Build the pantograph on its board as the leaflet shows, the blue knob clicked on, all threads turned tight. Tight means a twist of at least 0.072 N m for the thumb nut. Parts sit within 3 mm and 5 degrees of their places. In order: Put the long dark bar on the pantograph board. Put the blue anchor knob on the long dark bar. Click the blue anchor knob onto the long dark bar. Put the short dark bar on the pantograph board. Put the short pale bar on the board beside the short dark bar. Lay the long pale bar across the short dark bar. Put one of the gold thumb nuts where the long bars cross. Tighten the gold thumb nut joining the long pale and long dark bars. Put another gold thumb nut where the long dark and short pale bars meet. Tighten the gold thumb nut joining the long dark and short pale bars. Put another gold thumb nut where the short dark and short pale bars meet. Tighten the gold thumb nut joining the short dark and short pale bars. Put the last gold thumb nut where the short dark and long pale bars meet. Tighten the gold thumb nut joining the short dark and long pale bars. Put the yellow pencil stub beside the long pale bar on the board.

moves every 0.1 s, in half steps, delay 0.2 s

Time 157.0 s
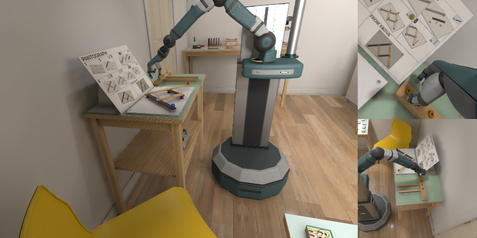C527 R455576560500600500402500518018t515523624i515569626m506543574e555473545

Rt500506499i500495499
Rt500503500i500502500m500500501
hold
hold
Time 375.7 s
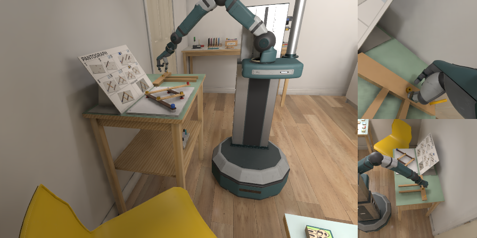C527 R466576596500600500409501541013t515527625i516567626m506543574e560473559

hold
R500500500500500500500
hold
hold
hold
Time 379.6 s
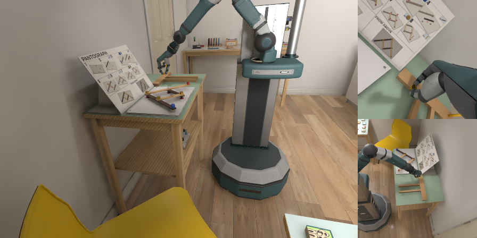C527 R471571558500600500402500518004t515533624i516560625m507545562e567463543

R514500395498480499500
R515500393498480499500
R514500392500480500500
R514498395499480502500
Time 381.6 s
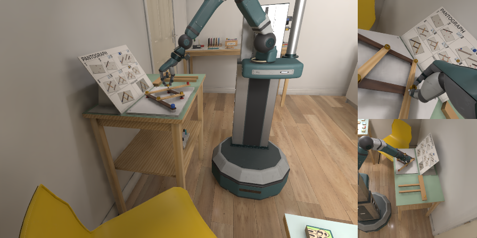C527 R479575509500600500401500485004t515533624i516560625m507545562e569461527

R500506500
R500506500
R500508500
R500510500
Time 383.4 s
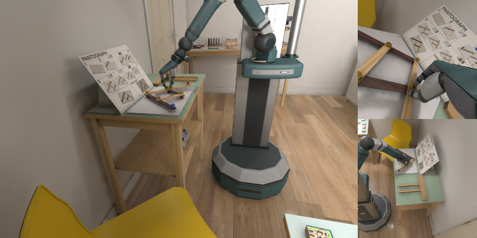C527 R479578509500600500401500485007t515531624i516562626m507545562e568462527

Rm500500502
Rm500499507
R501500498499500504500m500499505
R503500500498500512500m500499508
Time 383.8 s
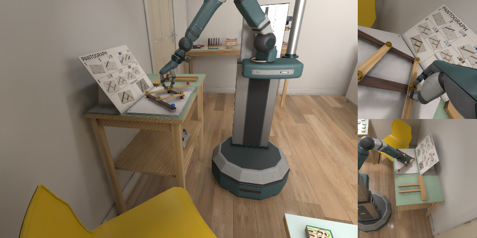C527 R479578509500600500401500485010t515529624i515564626m507545563e568462527

R503498500498500512500
Rm499500505
hold
Rm500500502
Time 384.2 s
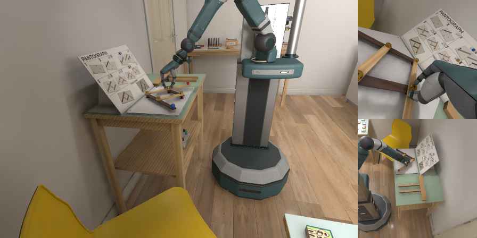C527 R479578509494600499401494485010t515529624i515565626m507543572e569461527

hold
Rt500505500i500494500m500500501
hold
Ri501493500
Rt499500500i501497499
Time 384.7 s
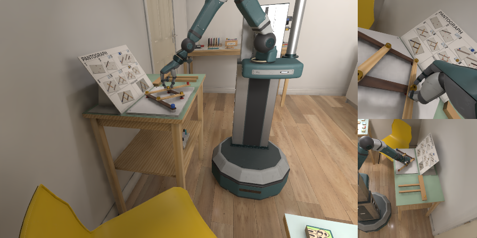C527 R479578509494600499401494485007t515531624i515563626m506543574e569461527

Rt500504499i501493498m500500499
Rt500508497i501490496m500500497
Ri501491497
Rt501508498i502490497m500500497
Rm500500497
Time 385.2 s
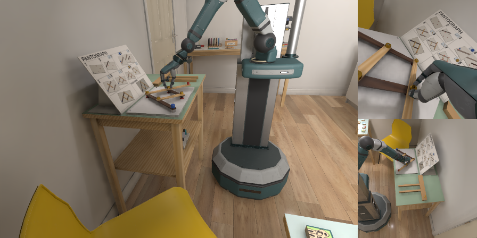C527 R479578509494600499401494485004t515532624i516560626m506544572e568461527

Ri501491497m500500497
Rm500500497
hold
Rm500500497
hold
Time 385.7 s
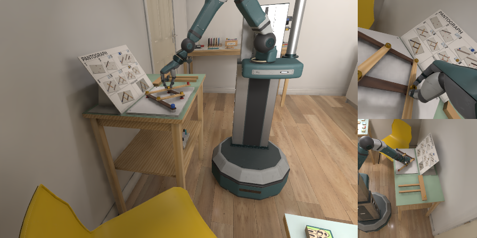C527 R479578509494600499401494485004t515532624i516559626m506544567e569461527

hold
Rm500500497
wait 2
Rt501508498m500501498
hold
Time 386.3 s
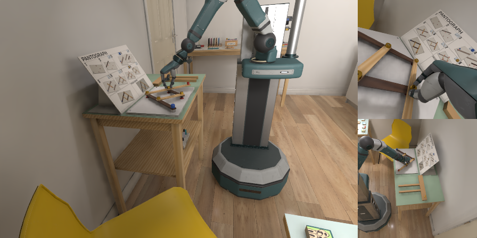C527 R479578509494600499401494485004t515532624i516559626m506544563e569461527

hold
Rt501504499i501497499m500499502
Rt500496500i500504500m500499503
Rt498495500i501504500m500499504
Rt494497500i505503500m500500503
Rt490501500i510499500m500500503
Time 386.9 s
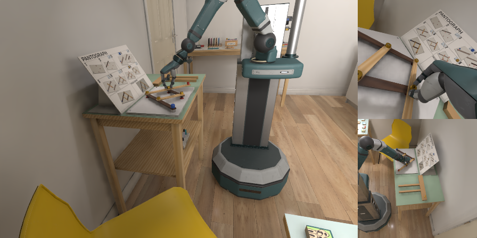C527 R479578509494600499401494485009t515529624i516563626m506544566e569461527

Rt488505500i511495500
Rt492507500i508494500
Rt498508500i502493499m500500501
Rt505509499i497491498m500500501
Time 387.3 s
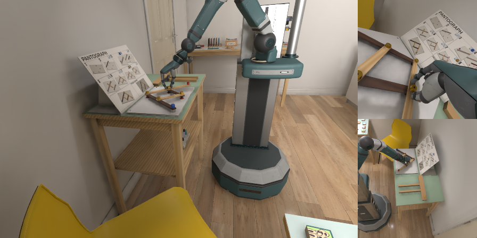C527 R479578509494600499401494485004t503532624i527560626m506544568e569461527

Rt508510499i495490498
Rt508505499i496493498m500500501
Ri496494498
Rt508505499m500500501
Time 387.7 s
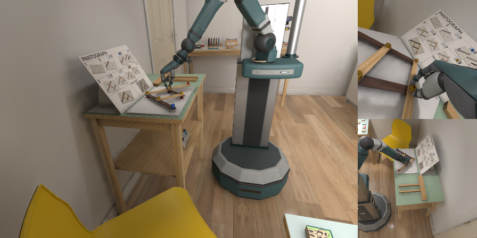C527 R479578509494600499401494485000t505537624i526555626m506544569e569461527

Rt509505498i496495497
Rt509506498i495494497
Rt510506498i495494497
Rt510507498i495493497
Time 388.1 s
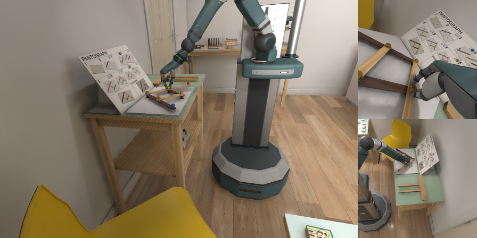C527 R479578509494600499401494485001t508535624i522557626m506544570e569461527

hold
Rt508509497
Rt503499500i498501500
Rt503496500i499504500
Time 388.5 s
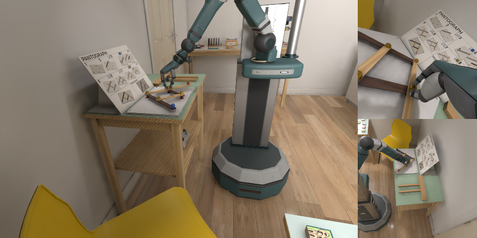C527 R479578509494600499401494485004t514532625i516560626m506544570e569461527

Rt501496500i499504500
Rt497497500i503503500
Rt491500500i508500500
Rt487504500i512496500
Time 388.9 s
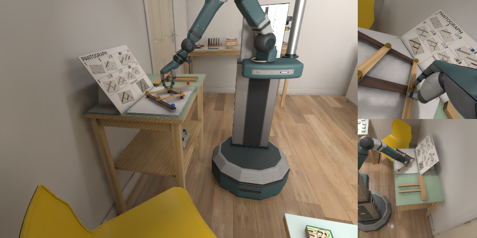C527 R479578509494600499401494485010t516529625i516563626m506544570e569461527

Rt488506500i511494500
Rt494507499i505493499
Rt502509499i498491498
Rt507510499i494490498
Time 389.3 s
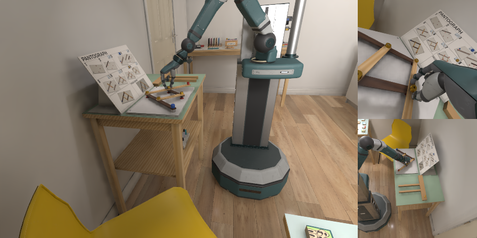C527 R479578509494600499401494485001t503534624i528557625m506544570e569461527

Rt509507500
Ri496494498
Rt508505499
Rt508505498i496494497
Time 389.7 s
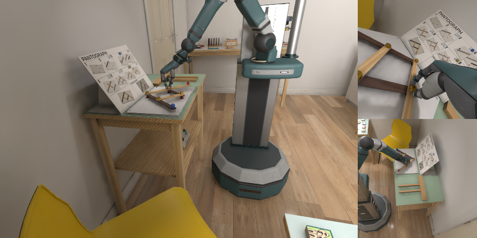C527 R479578509494600499401494485000t506536625i525556626m506544570e569461527

Rt509506498i496494497
Rt510506498i495494497
Rt510507498i495493497
Rt510508497
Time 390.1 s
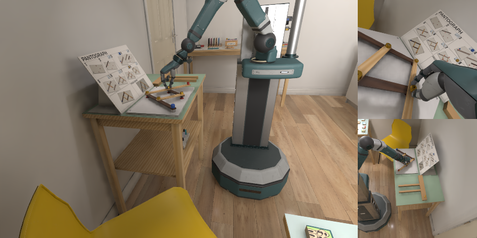C527 R479578509494600499401494485002t508534625i521558626m506544570e569461527

hold
Rt504500500i498500500
Rt503497500i499503500
Rt502496500i499504500
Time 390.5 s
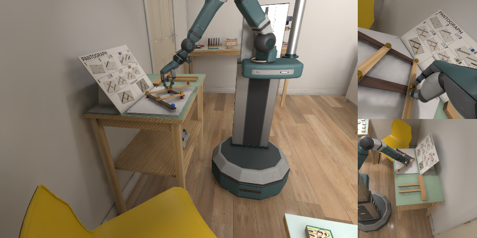C527 R479578509494600499401494485005t515532624i516560626m506544570e569461527

Rt499496499i501503499
Rt493498500i506501500
Rt488502500i511498500
Rt487506500i512495500
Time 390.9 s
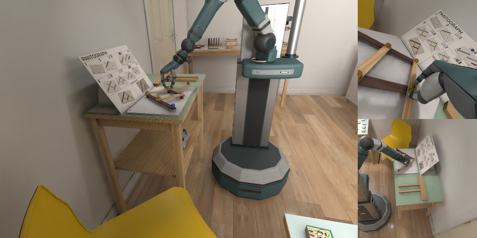C527 R479578509494600499401494485010t515528624i517563625m506544570e569461527

Rt491508500i507493500
Rt499509499i501492499
Rt506510499i496490498
Rt508509498i494490497
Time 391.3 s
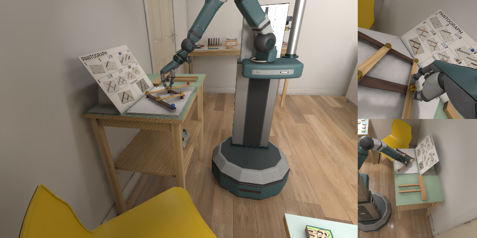C527 R479578509494600499401494485000t502535624i528557626m506544570e569461527

Rt508505500i496494498
Ri496494498
Rt508505499
Rt509505498i495494497
